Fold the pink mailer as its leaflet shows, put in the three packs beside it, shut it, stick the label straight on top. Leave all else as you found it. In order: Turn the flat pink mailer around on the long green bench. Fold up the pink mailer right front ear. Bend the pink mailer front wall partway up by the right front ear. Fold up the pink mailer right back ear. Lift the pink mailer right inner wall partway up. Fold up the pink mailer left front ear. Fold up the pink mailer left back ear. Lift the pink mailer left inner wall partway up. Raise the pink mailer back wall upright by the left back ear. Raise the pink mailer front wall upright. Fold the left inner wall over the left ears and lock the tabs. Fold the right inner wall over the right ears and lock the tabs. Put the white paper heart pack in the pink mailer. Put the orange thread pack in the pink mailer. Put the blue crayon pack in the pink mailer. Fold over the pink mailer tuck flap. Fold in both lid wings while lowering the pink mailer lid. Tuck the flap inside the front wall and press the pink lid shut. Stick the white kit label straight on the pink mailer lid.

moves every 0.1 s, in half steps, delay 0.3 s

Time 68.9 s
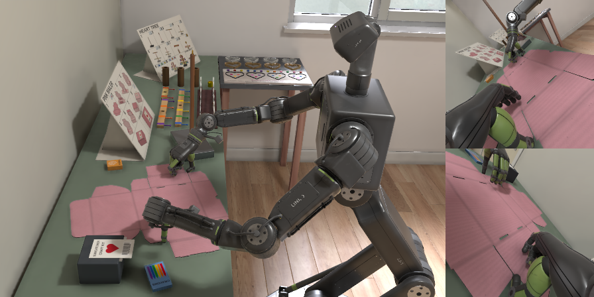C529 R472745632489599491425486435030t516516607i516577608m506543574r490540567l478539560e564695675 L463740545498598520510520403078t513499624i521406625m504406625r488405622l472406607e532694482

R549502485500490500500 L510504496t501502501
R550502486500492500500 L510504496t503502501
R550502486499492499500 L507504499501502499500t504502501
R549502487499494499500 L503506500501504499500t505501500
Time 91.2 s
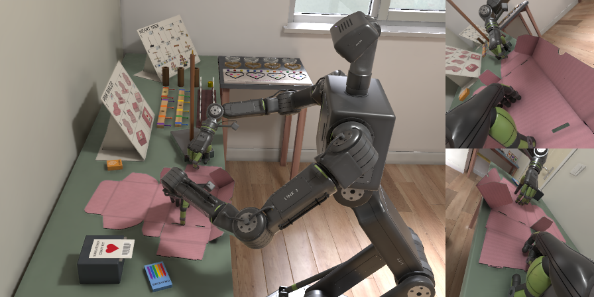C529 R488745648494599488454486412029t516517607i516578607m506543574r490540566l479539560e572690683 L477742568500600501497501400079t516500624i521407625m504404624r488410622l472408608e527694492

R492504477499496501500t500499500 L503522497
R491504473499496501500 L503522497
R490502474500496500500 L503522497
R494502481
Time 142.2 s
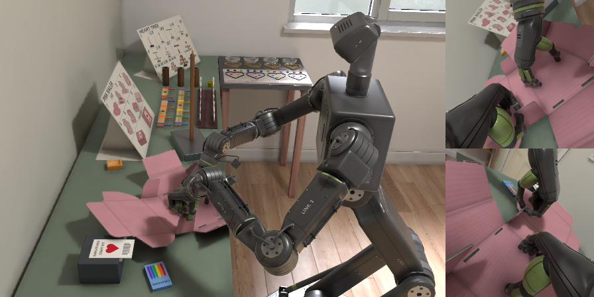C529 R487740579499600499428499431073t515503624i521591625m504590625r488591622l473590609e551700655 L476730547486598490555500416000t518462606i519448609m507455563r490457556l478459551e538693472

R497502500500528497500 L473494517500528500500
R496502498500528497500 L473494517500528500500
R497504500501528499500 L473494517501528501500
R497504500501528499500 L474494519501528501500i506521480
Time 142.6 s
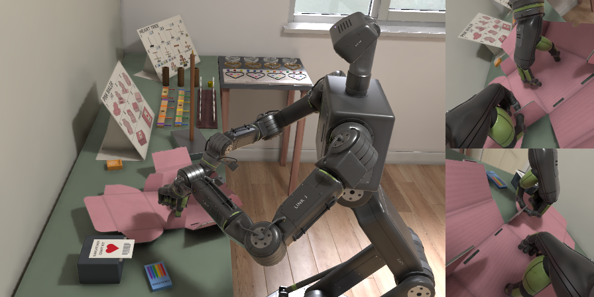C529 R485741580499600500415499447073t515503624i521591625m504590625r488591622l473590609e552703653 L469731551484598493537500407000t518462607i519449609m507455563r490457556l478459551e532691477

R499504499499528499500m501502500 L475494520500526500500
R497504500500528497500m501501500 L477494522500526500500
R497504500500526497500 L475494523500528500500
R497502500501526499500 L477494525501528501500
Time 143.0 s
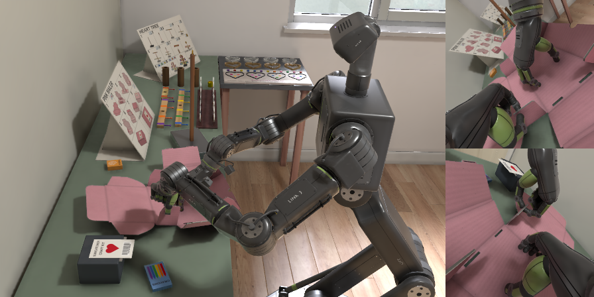C529 R484740580499600500406499465073t515503624i521591625m504591626r488591622l473590609e553705649 L462731555483599497517500401000t518462607i519449609m507455563r490457556l478459551e527689485

R499502501501528499500 L479494525501528501500
R499502501500526497500m501500501 L482494522500524500500
R499502501499520499500 L487494518499518501500
R499504501499512499500i500499500 L493494512500512503500
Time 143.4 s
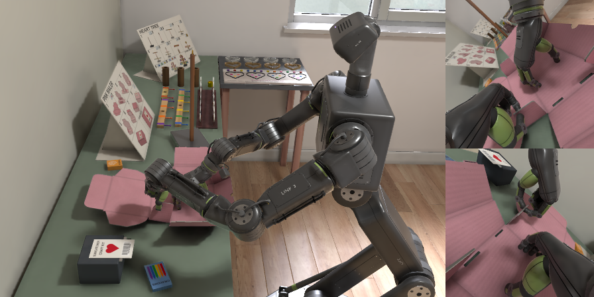C529 R482741580499600500401499484073t515503624i521591625m504591625r488591622l473590609e552707644 L456731560483599501497500400000t518462607i519448609m507455563r490457556l478459551e521686495

R501504501 L500496506
hold
Rm499500500
Rm499499500
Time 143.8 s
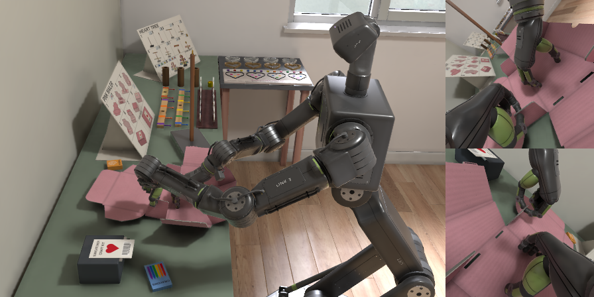C529 R482741580499600500400499496073t515503624i521590625m505591625r488591622l473590609e552708641 L453730564483598503485500401000t518462607i519449609m507455563r490457556l478459551e518683501

hold
Lt502483489i504517486
R500504503499502499500 L501500499t500494497i501506496
R501508504496502498500e501498507 L503500497t500501500i500499500
R501512504493502498500m499499501 L502498496t500503500i500497500
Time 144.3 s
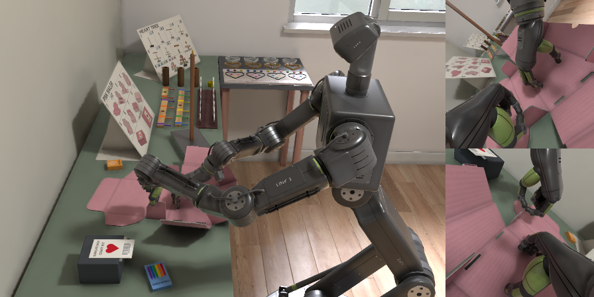C529 R482741580500600500400500496073t515503624i521590625m504591625r488591622l473590609e552708641 L454730564482598503485500401000t518462607i519449608m507455563r490457556l478459551e518683500

R503518506493502498500 Lt500506500i499494500
R504522504492502497500 L497504497503496497500t500510501i498488500m500502503r500502504l500500503
R505524506 L492510500507492493500t500505500m500500506r500501503l500501503
Rt501502501m500501502 L486518500509488489500i500494500m500500506r500502507l501502506
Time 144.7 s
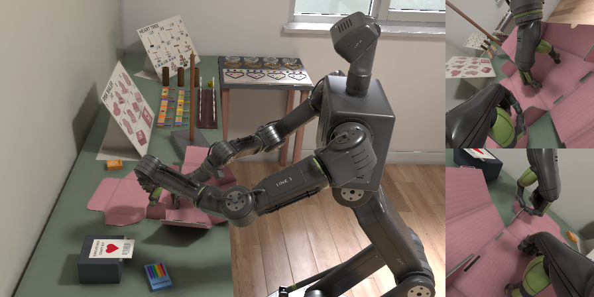C529 R481741580498600496400498496073t514502624i521590625m504589625r488591622l473590609e553708643 L454730563482598503485500401000t518465607i519446608m507455563r490457556l478459551e518683500

Rt501503501 L483522499510486488500i500499500m500500506r500501504l501501504
Rm500502502 L486520500510486490500m499501505r500500504l500500503
R507526504t502504501 L490514501507490493500m499501504r500500502l500500502
Rm500503502 Lm500500502r500500502
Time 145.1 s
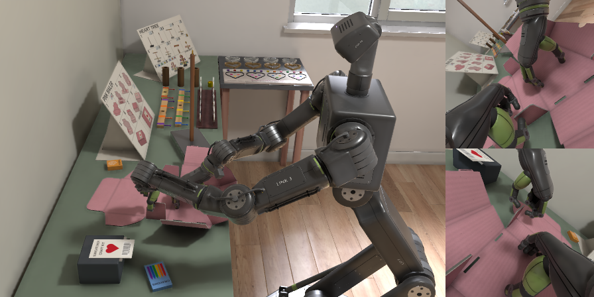C529 R481741580498600493400498496073t514501624i521590625m504589625r488591622l473590609e553708643 L451733563489599508494507400008t518470607i518437608m507456570r490459562l478460556e518683504

Lm500500502
Rt502504500m500503502 L500498500r500500502l501500501
Rt502505500m500504502 Lt500495500i501505500r500501502l501501501
hold
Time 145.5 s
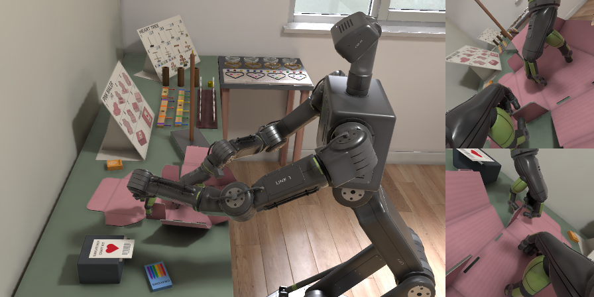C529 R481741580499600494400498496073t514502625i521590625m504589625r488591622l473591609e553708643 L450735563492599511498510401008t518470607i518437608m506457574r490459565l478460558e518684506

Li501506500
Rm500504502 Lt500498500i500506500
Rt503506501m500505503 Li500505500
Lt499503500i500506500
Rm501505503 Lt500500498i501502498m500500499
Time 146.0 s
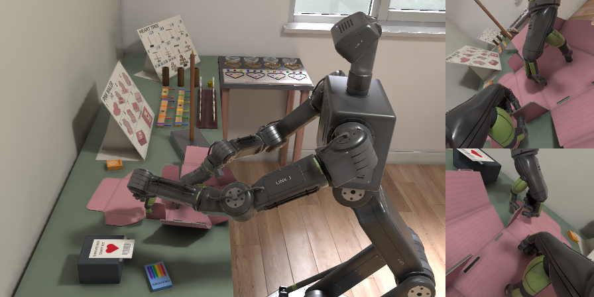C529 R481741580498600494400498496073t514502624i521590625m504589625r488591622l473591609e553708643 L450735563492599510498510401001t518465607i519442608m506457574r490460566l479461559e518684506

Rt503506500 Lt501490495i502510494m500500497r500500498l500499498
Rt503506500 Lt503481489i504515488m500500497r500500497l500500497
Rm500506502 Lt503478487i504518486m500500497r500500497l501500497
Rt502506500 Lt502482489i503516488m500500497r500500497l501499497
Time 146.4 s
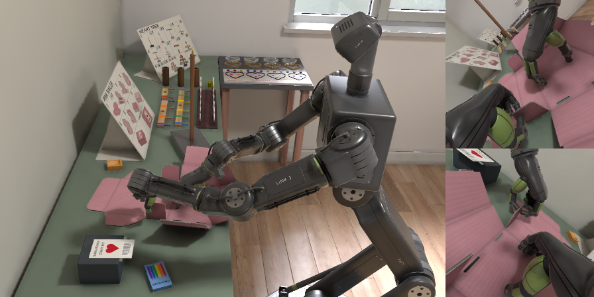C529 R481741580498600494400497496073t515502625i521590625m504589626r488591622l473591609e553708643 L450735563492599510498510401000t517466606i519448607m506457574r490460566l479461559e518684506

Lt503481488i504517487m500500497r500500497l501499497
Rm500506501 Lm500500497r500500497
Lt503480487i504518486m500500497r500500497l500500498
Rt502505501 L501498499500500503500
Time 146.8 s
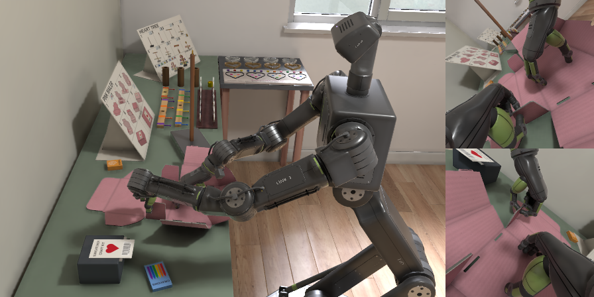C529 R481741580498600494400497496071t515504624i521590625m504590626r488591622l473591609e554708643 L450735563492599510498510401000t517463606i519449607m506457570r490460562l479460555e518684506

Rt502504501 L509494497500500506500t503480486i504519485m500500497r500499497l500499498
L520488498500500511500t503479485m500500497
Rm499506502 L534484495501502518500i505519484e528524433
L546484493501504521500i505520483m500499498r499499499l500499499
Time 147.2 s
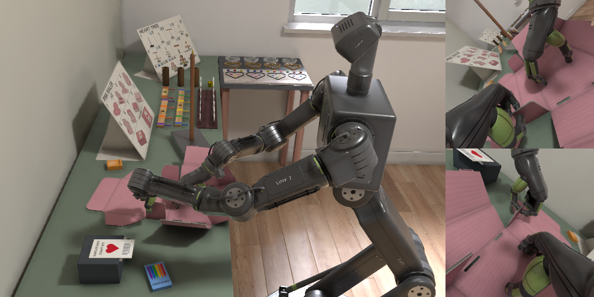C529 R481741580498600494400498496071t515504624i521590625m504590625r488591622l473591609e553708643 L450735563490599510498510401000t517463606i519449608m506456567r490460559l479460553e519685503

L553490495501504521500t504477484i505521482
R505526506499502496500 L555498495501504524500
Rm499509502 L557508496501504524500m500499499r500499499
L555520498501502524500
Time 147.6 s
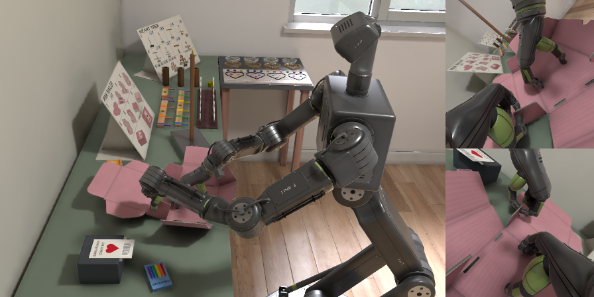C529 R481741579498600493400498496071t515503624i521590625m504588625r488591622l473591609e553708643 L456731562477597511495510401000t516462606i519449608m506456564r490459557l479459551e525690489

Rm499510502 L552532498502500523500
L544536497501500518500
Rt502503500m499508501 L528534498498500513500
L514526500498500507500
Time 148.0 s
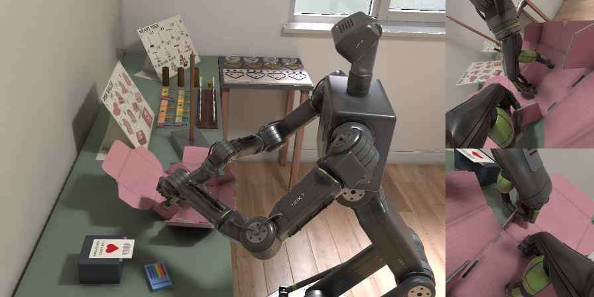C529 R482741579498600493400498496071t515504624i521590625m504589625r488591622l473591609e554708643 L466730561458590513492511401000t515462606i519448608m506455563r490458556l478458551e535695478

hold
Rt501500501m500502501
Rt501499501m500499501
Rt500498501m500497501 L500512500
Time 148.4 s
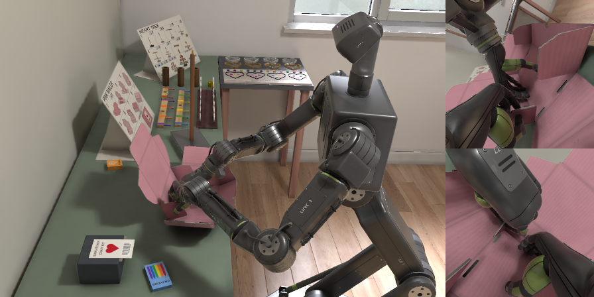C529 R482741580498600493400498496072t516507624i521590625m503596625r488591622l473591609e554708643 L471733561450585514492511401000t515462605i519448608m506455562r490458556l478458551e540697475

Rt500498500m500495501 Lt506478486i505522481r500499499
Rt500498500m501494501
Rm501494501
Rm501493501
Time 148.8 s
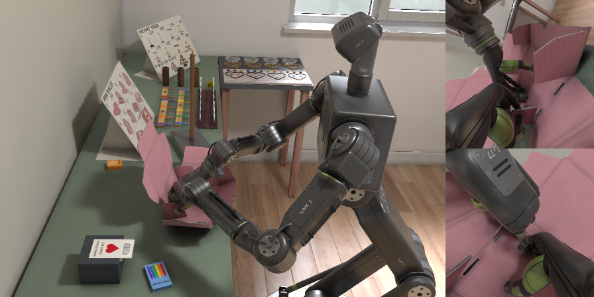C529 R481741580499600493400498496074t516505625i521590625m503597625r488591622l473591609e553708643 L471734561450585514491511401000t515462606i519449608m506454562r490458556l478458551e540698475

Rt499499500m501493501
Rm500493501
Rm500494501
hold
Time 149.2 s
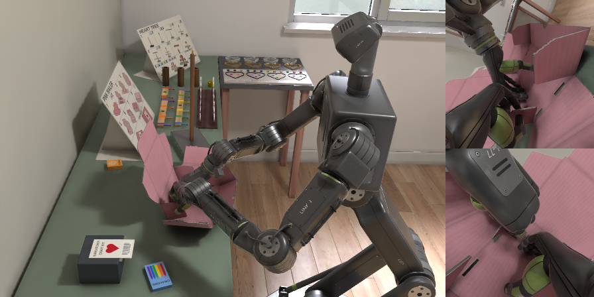C529 R481741580498600493400498496074t516503625i521590625m504593625r488591622l473591609e553708643 L471734561450585514491511401000t516462606i519449608m506454562r490457556l478458551e540697475

R505526506t500501499
hold
Rt500503500
Rm500499502
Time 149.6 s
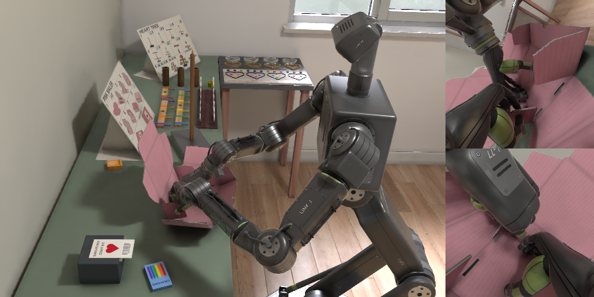C529 R481741580498600493400498496073t515502625i521590625m504589625r488591622l473591609e553708643 L471734561450585514491511401000t516462606i519449608m506454562r490457556l478458551e540697475

hold
hold
Rt499503500m499500502
Rm499501502
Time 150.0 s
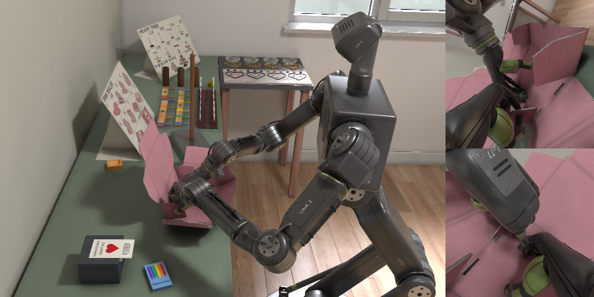C529 R481741580498600493400498496072t515502624i521590625m504588625r488591622l473591609e553708643 L471734561450585514491511401000t515462606i519449608m506454562r490457556l478458551e540698475

hold
Rt500502501m500502502
Rt500502501
hold
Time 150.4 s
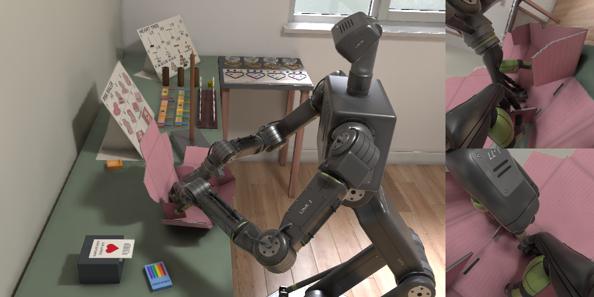C529 R481741580498600493400498496071t515503624i521590625m504588625r488591622l473591609e554708643 L471734561450585514491511401000t515462606i519449608m506454562r490457556l478458551e540698475

Rm500502502
Rt501501500
Rm500502501
Lt507478486i505522480
hold
L503510500
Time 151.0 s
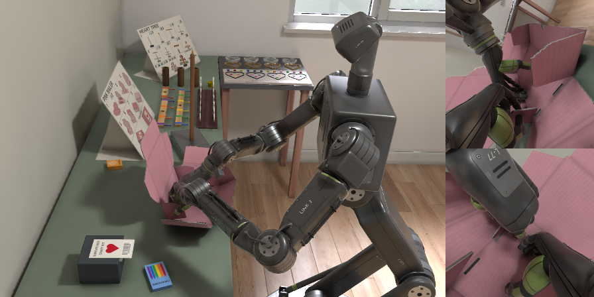C529 R481741580498600493400497496072t514504624i521590625m504591626r488591622l473591609e553708643 L471734561450585514491511401000t515462606i519449608m506454562r490457556l478458551e540698475

L513514499499496499500
L520516498499494496500
Rt502502501m500500502 L523520498
L521518499499498496500
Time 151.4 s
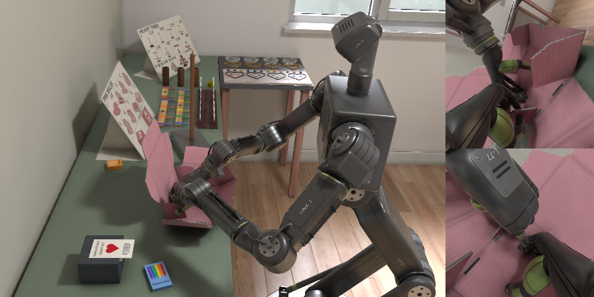C529 R481741580498600493400498496073t514503624i521590625m504591625r488591622l473591609e553708643 L472735561450585513492511401000t516462606i519449608m506455562r490457556l478458551e540698474

L518516499497500494500
Rm499501501
hold
Rt504503500
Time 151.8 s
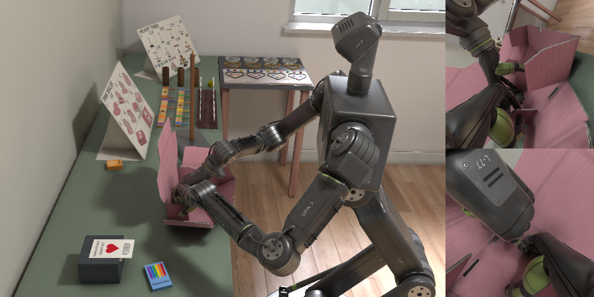C529 R482741580497600493400497496073t513502625i521590625m505590626r488591622l473591609e554708643 L475736560451586512495511401000t516462606i519449609m506454562r490457556l478458551e542699473

R501524507m498502500
R503516506t504504500
R507504510499500493500
R511484517503494494500t504503500m498501500
R519462529506486497500t501500500
R527442538507480499500t498498500m500499499
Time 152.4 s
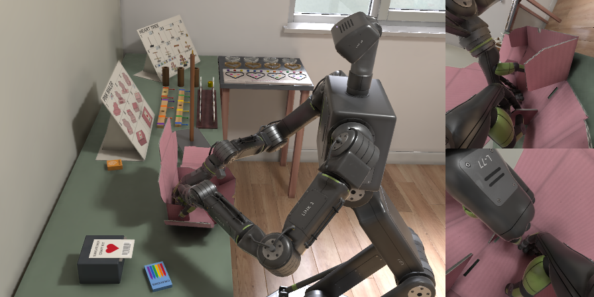C529 R482741580498600494400498495072t516505624i521590625m504592626r488591622l473591609e554708644 L476736560451586513494511401000t516462606i519449609m506454562r490457556l478458551e542699473

R530432546507478499500m501499499
R525422553504486499500
R524424555501500501500t499499500m501499500
R527438546497514506500e509482538 Lt507478487i506522479
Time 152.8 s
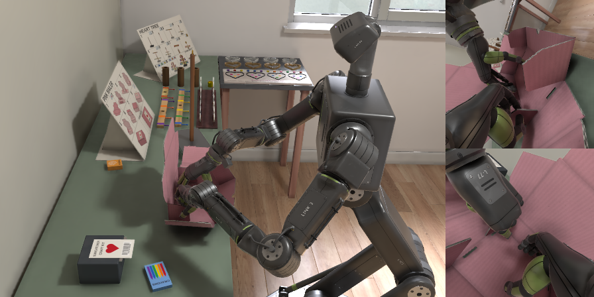C529 R487730587500600499402500481071t516504625i521590625m503591625r488591622l473591609e554704653 L476736560451586512494511401000t516462606i519449609m506454562r490457556l478458551e542699473

R530460535494524508500
R529480522494530511500
R529494514494534511500
R529498511493534512500
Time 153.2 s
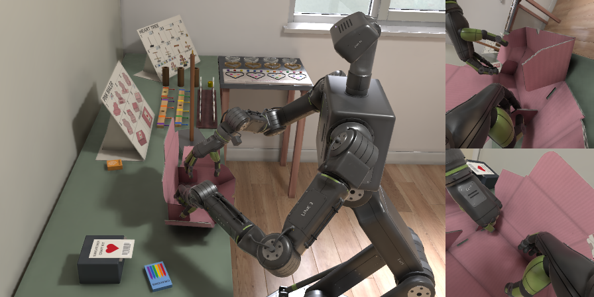C529 R493717597496600498401496489072t515504625i521590625m504590625r488591622l473591609e556701661 L476737560451587512494511401000t516462606i519449609m506454562r490457556l478458551e542699473

R529498511494534514500
R529498511494534514500
R529498511493534512500
R529498511493534512500
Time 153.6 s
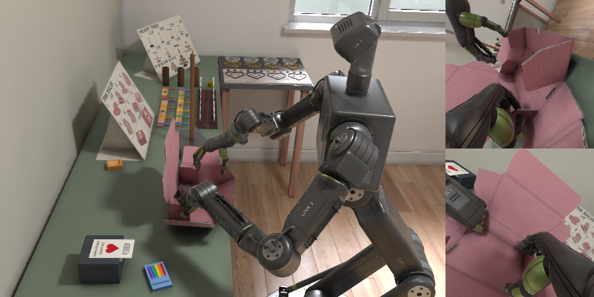C529 R499717600485599495402486515072t515503625i521590625m504590625r488591622l473591609e562706660 L476737560451587512494511401000t516462606i519449609m506454562r490457556l478458551e542699473

R528498509494532511500
R522500506495524510500
R515500505497516506500e506506495
hold
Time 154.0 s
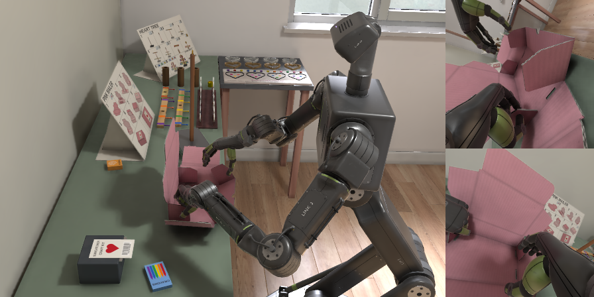C529 R505716602473596495412478541072t515503625i521590625m504590625r488591622l473591609e566711657 L476737560451587512494511401000t516462606i519449609m506454562r490457556l478458551e542699473

R501498501500502500500
hold
hold
hold
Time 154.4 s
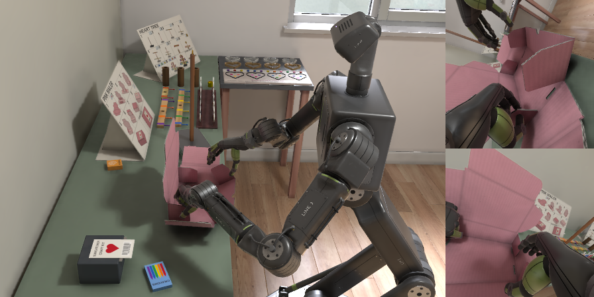C529 R506716603471596496414476546072t515503625i521590625m504590625r488591622l473591609e567712656 L476737560451587512494511401000t516462606i519449609m506454562r490457556l478458551e542699473

hold
hold
R500500500
hold
hold
hold
hold
hold
hold
hold
hold
hold
Li506522478
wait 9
Lt508478487
hold
hold
hold
hold
hold
hold
hold
Rt500499500i500502500
Rt500491499i500512497m500506499r500502500
Rt500477495i500525491m500518496r500513497l499507497
Rt500467487i500531486m500529490r500522494l499515493
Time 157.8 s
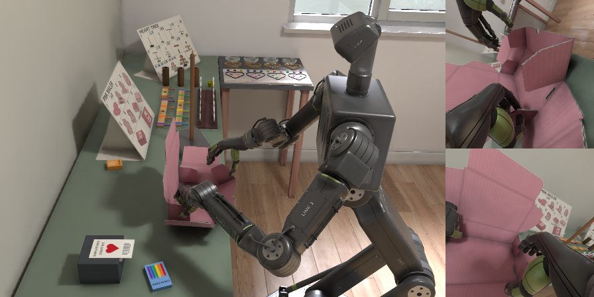C529 R506717602471596496414476546072t515503625i521590625m504590625r488591622l473591609e567712656 L476737560451587512494511401000t517462606i519449608m506454562r490457556l478458551e542699473

Rt499470484i500528485m500533485r500532487l497528481
Rt498482487i500517489m500523487l497528478 Lt508478488i507522477
Rt500493493m500513492l498519484
Rt501497496r500509494
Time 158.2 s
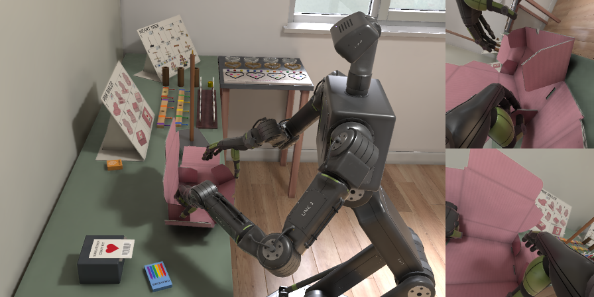C529 R506717602471596496414476546096t515472615i521622613m504618616r488612616l472605602e567712656 L476737560451587512494511401000t517462606i519449608m506454562r490457556l478458551e542699473

Rl499504495
R501508501501500504500l499503496 L501510499
R506526503505500511500 L501512499
R510546505509500519500 L504516499
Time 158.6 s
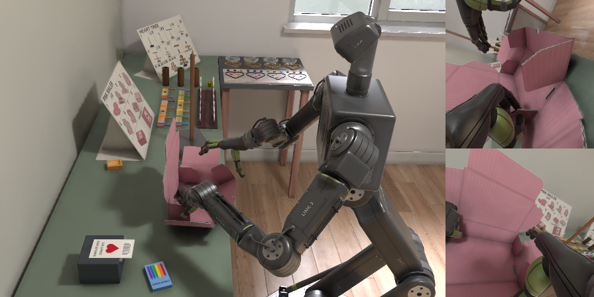C529 R506716602471596496414476546096t515464606i521629607m504631609r487629606l470623586e567712656 L476737560451587512494511401000t517462607i519449609m506454562r490457556l478458551e542699473

R510560505512500524500 L504520499
R505562506512498524500 L503522497
R496548504509498519500e524502514 L503524497
R486526502505500511500e501500504
